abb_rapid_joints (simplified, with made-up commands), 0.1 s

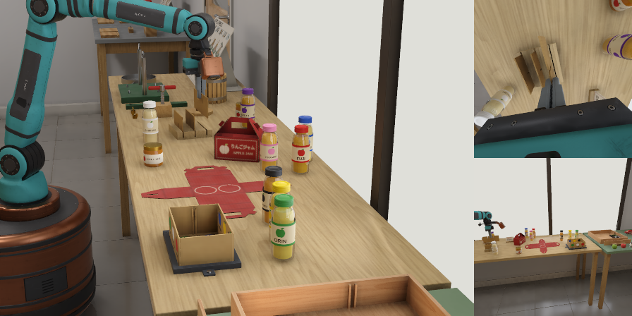R joints 10 12 88 0 80 55, 766 -127 134, 0 0 -100, 90 43 0, 2. Base. Camera 1133 -2387 656, -10 95 -31, 99 11 0
MoveAbsJ [10.2,11.7,88.4,0.1,79.7,54.5], v10, fine, tool0;
g_MoveTo 1.8;
Set_base [0.0,0.0,0.0];

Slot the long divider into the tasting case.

MoveAbsJ [12.6,11.3,83.2,0.1,85.4,53.0], v300, fine, tool0;
g_MoveTo 0.0;
